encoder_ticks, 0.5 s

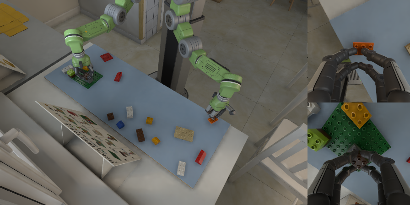R joints -23 31 25 45 138 124 0, 588 23 59, -1 2 -100, -94 35 1, 2, tips 20 -8 145, 18 11 145, -18 11 145, -18 -11 145. L joints 83 -13 68 49 132 131 -134, 135 620 56, 0 0 -100, 100 -6 0, 7, tips 18 12 146, 18 -11 146, -18 -6 144, -18 5 144. Torso joints 657. Base. Camera 747 880 919, -36 -46 -81, -83 56 6
1788,2398,2330,2555,3614,3463,2049,2,20,-8,145,18,11,145,-18,11,145,-18,-11,145,2988,1899,2817,2609,3556,3535,526,7,18,12,146,18,-11,146,-18,-6,144,-18,5,144,657,0,0,2048

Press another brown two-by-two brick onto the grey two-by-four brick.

1789,2413,2298,2545,3639,3423,2071,0,17,17,129,20,-28,118,-16,-28,118,-16,28,117,2985,1901,2815,2608,3554,3535,529,0,18,-1,140,18,7,137,-18,7,137,-18,-6,138,656,0,0,2048
